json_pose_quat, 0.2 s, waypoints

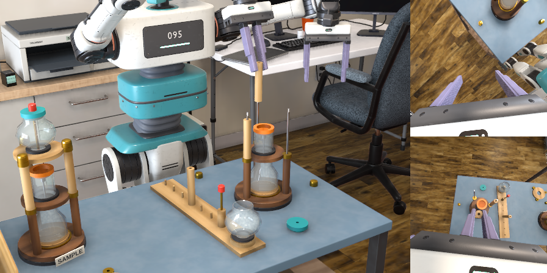R 479 83 358, 42 -2 -91, -6 -100 0, 19. L 400 381 258, 0 0 -100, -55 -83 0, 100. Base. Camera 1709 -756 779, -81 44 -39, 49 87 -2
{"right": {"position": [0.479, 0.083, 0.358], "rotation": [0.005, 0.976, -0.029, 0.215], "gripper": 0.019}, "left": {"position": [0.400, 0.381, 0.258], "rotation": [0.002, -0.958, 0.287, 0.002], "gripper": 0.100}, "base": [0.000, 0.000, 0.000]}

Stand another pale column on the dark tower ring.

{"right": {"position": [0.479, 0.082, 0.315], "rotation": [0.008, 0.975, -0.032, 0.218], "gripper": 0.010}, "left": {"position": [0.401, 0.380, 0.258], "rotation": [0.000, -0.958, 0.287, 0.000]}}
